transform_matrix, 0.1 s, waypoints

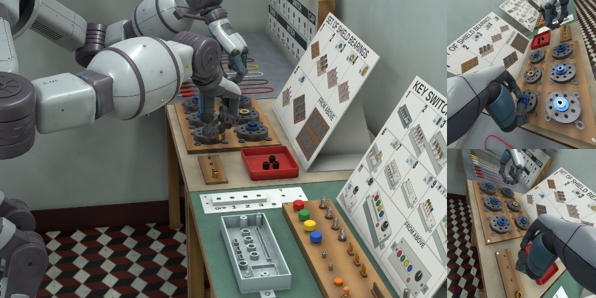R 529 -432 60, -1 0 -100, 86 51 0, 1, tips 24 42 133, 27 72 136, 9 55 79. L 701 -100 63, 1 0 -100, -37 93 -1, 6, tips 24 -38 134, 27 -74 136, 9 -55 82. Base. Camera -86 -1876 707, 36 84 -40, 92 -40 -1
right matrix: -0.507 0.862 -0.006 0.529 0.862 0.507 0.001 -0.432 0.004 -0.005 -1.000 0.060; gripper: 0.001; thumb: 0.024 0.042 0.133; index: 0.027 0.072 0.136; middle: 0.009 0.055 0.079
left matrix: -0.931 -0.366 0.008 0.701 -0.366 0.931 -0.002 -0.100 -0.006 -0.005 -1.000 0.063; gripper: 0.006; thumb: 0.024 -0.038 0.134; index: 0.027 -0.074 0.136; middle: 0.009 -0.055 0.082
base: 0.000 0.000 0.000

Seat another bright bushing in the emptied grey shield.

right matrix: -0.509 0.861 -0.007 0.573 0.861 0.509 0.001 -0.376 0.004 -0.006 -1.000 0.060; gripper: 0.000; thumb: 0.025 0.048 0.131; index: 0.028 0.066 0.133
left matrix: -0.931 -0.366 -0.001 0.701 -0.366 0.931 0.001 -0.099 0.001 0.001 -1.000 0.062; gripper: 0.000; thumb: 0.025 -0.042 0.132; index: 0.028 -0.070 0.134
base: 0.001 0.000 0.000
